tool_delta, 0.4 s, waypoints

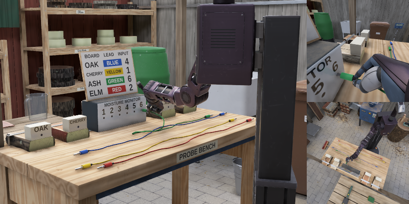R -22 419 1960, -44 78 45, 72 0 70, 0, tips 9 35 102, 14 42 104, 5 36 57, -8 34 51, -17 33 46. Base. Camera 478, 0 19 98, 100 0 0

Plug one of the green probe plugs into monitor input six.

R517499508501501499500t506519491i505480489m500500497r500500498l500501497
